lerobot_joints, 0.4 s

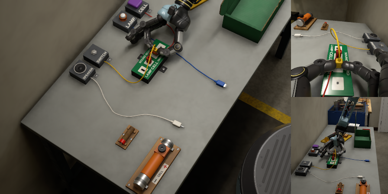R joints 12 58 -10 100 79 76 -71, 731 20 55, 19 88 -43, 98 -19 4, 11, tips 0 -20 158, 30 94 176, 0 14 160, -30 94 176. Torso joints 517. Camera 338 886 1456, 22 -43 -88, -91 -41 -3
{"j1.pos": 12.4, "j2.pos": 58.3, "j3.pos": -9.9, "j4.pos": 100.5, "j5.pos": 78.9, "j6.pos": 75.7, "j7.pos": -71.4, "grip.pos": 7, "thumb_x.pos": 0.0, "thumb_y.pos": -19.6, "thumb_z.pos": 157.7, "index_x.pos": 30.3, "index_y.pos": 94.2, "index_z.pos": 176.0, "middle_x.pos": 0.0, "middle_y.pos": 14.5, "middle_z.pos": 160.0, "ring_x.pos": -30.3, "ring_y.pos": 94.5, "ring_z.pos": 176.1, "t1.pos": 516.7}

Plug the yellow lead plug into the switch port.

{"j1.pos": 12.3, "j2.pos": 58.5, "j3.pos": -9.8, "j4.pos": 100.4, "j5.pos": 79.1, "j6.pos": 75.5, "j7.pos": -71.5, "grip.pos": 0, "thumb_x.pos": 0.0, "thumb_y.pos": -2.6, "thumb_z.pos": 147.7, "index_x.pos": 30.3, "index_y.pos": 94.1, "index_z.pos": 175.9, "middle_x.pos": 0.0, "middle_y.pos": -11.8, "middle_z.pos": 142.8, "ring_x.pos": -30.3, "ring_y.pos": 94.8, "ring_z.pos": 175.9, "t1.pos": 516.5}
